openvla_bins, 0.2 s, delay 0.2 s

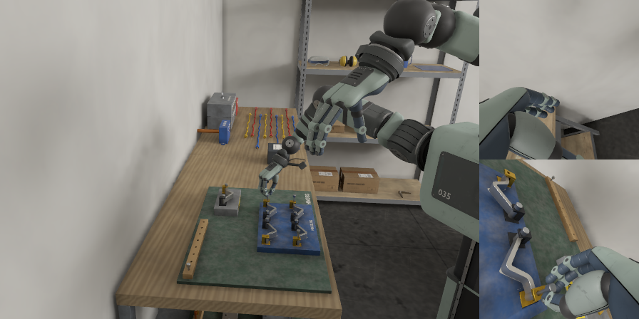R 108 127 1463, -5 94 34, -86 14 -49, 7, tips 12 29 104, 21 50 105, 5 48 105, -9 36 47. L 153 -29 604, -1 93 37, 90 -15 40, 81, tips 13 10 103, 18 -89 104, 3 -89 105, -11 -90 102. Base. Camera 1613, 2 -93 -38

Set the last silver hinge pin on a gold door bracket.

128 128 128 128 128 128 44 128 128 128 128 128 128 128 129 128 128 127 130 128 128 128 128 128 128 255 128 128 128 128 128 128 128 128 128 128 128 128 128 128 128
